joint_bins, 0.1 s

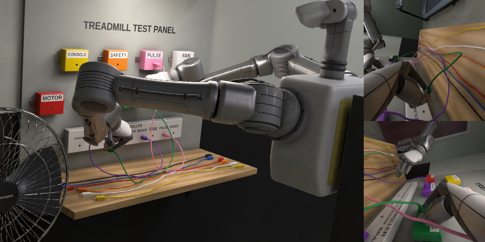R joints 94 43 -104 76 4 12 49, 812 20 244, 68 22 -70, -12 97 20, 0, tips 17 41 134, 18 63 135, 7 48 67, -11 46 60. L joints 76 66 -100 94 -18 8 46, 728 188 109, 71 -5 -71, 8 100 0, 2, tips 16 -37 134, 18 -60 136, 7 -49 67, -11 -46 60. Torso joints 755. Base. Camera -646 1217 588, 70 -69 -21, -68 -72 10

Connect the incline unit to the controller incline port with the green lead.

128 128 128 128 128 128 128 0 128 128 128 128 128 128 128 128 128 128 128 128 130 123 127 120 131 129 130 1 128 128 128 128 128 128 128 128 128 128 128 128 128 128 128 128
